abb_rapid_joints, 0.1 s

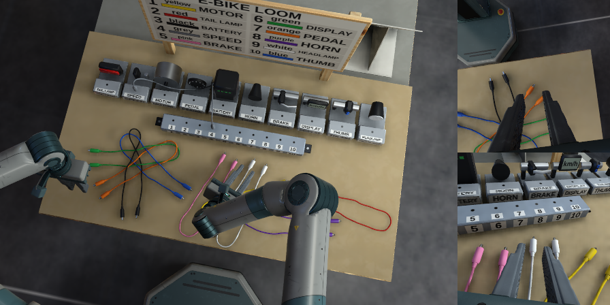R joints 88 1 -134 109 39 -93 -31, 605 -56 866, 73 -29 -62, -37 -93 1, 28. L joints 116 68 -122 120 102 -85 48, 447 399 1031, -18 -1 -98, 0 100 -1, 29. Torso joints 774. Base. Camera 340 -67 2308, 22 5 -98, 19 -98 -1
T_ROB_R: MoveAbsJ [88.2,0.7,-133.8,109.3,38.7,-93.1,-30.8], vmax, fine, tool0;
T_ROB_R: g_MoveTo 27.8;
T_ROB_L: MoveAbsJ [115.6,67.8,-122.1,119.8,102.0,-84.7,47.8], vmax, fine, tool0;
T_ROB_L: g_MoveTo 28.5;
Set_torso [773.8];
Set_base [0.0,0.0,0.0];

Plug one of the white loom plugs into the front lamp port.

T_ROB_R: MoveAbsJ [83.6,4.6,-131.5,104.6,32.3,-91.4,-37.2], vmax, fine, tool0;
T_ROB_L: MoveAbsJ [115.5,67.8,-122.2,119.8,101.9,-84.6,47.8], vmax, fine, tool0;
Set_torso [774.6];
Set_base [-0.1,0.0,0.0];
